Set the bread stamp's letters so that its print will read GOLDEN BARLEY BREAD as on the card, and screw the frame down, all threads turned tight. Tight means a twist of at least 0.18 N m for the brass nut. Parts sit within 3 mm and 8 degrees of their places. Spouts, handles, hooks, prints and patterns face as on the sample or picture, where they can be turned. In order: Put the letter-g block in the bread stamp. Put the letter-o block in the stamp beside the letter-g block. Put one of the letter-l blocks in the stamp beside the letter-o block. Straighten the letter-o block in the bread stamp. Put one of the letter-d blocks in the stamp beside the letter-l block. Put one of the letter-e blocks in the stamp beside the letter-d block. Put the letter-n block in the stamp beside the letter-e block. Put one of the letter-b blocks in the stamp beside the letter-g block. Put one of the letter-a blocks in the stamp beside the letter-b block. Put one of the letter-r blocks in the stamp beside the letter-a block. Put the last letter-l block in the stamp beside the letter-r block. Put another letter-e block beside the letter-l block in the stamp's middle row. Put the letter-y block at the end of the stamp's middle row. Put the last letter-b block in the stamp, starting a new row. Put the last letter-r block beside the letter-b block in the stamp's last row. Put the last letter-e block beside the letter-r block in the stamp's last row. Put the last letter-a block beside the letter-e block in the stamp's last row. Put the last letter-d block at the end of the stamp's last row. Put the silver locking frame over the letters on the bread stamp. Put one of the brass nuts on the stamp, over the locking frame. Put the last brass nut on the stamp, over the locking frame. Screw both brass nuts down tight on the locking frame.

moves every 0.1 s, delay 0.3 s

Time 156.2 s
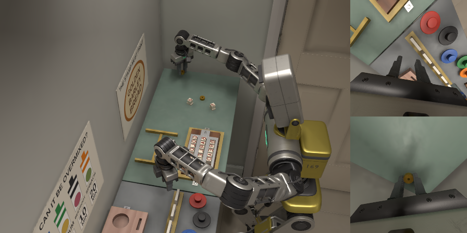C546 R507835660499600500418500442024e574795633 L492818471500600500541500409035e546760424

R508497439499492500500
R509500439499492500500
R509500438499493499500
R508500437499493499500e491498495
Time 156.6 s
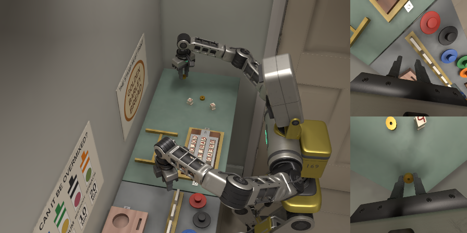C546 R510829637499600501424500435024e579795636 L492818471500600500541500409035e546760424

R508501437499492499500e488496493
R508500437499492500500
R508500437499492500500
R508500438500492500500
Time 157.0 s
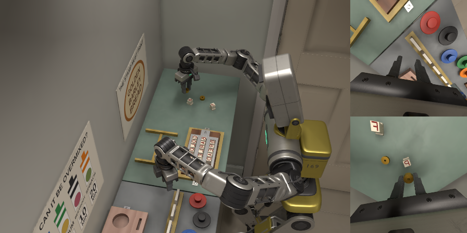C546 R513829610500600501432500427024e576795635 L492818471500600500541500409035e546761424

R508501438500493499500
R507500438499493500500e472491476
R508500438499492500500e473485473
R508500439500492500500e472488469
